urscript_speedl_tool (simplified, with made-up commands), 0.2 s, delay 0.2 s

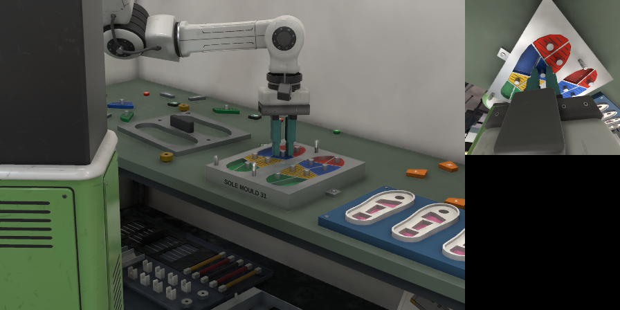R 107 485 1424, 1 100 -7, 99 0 12, 17. Base. Camera 531, 0 33 94, 100 -1 0

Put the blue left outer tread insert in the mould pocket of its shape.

speedl(in_tool([0.001, -0.005, -0.064, 0.00, 0.00, 0.00]), a=5)
rq_move(125)
set_base([0.000, 0.000, 0.00])
